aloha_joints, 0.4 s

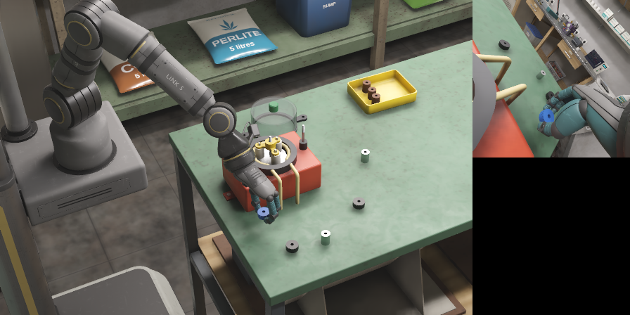R joints 65 19 12 108 -44 23 55, 328 -411 47, 0 0 -100, 28 -96 0, 19, tips 13 22 104, 21 53 105, 6 53 105. Torso joints 498. Base. Camera -146 -1448 1173, 29 70 -65, 91 -41 -5
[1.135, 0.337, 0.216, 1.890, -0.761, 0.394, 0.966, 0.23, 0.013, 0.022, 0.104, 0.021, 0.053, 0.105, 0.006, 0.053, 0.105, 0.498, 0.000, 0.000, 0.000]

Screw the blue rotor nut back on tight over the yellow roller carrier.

[1.142, 0.129, 0.375, 1.876, -0.515, 0.600, 0.748, 0.05, 0.013, 0.030, 0.102, 0.019, 0.050, 0.104, 0.006, 0.049, 0.104, 0.498, 0.000, 0.000, 0.000]
